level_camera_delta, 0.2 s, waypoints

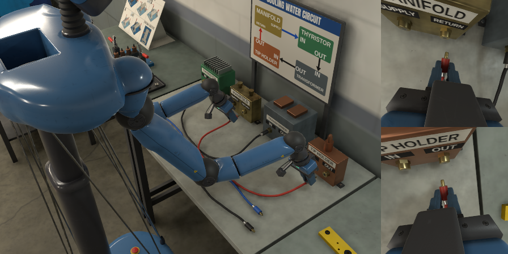R 370 1166 1102, 35 93 10, 54 -12 -83, 17. L 114 1166 1501, 43 89 18, 54 -9 -84, 17. Base. Camera 1223, -4 63 78, 100 6 0

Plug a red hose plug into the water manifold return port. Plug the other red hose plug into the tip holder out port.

R523499503500501500483 L512498518496501506484 B500500500
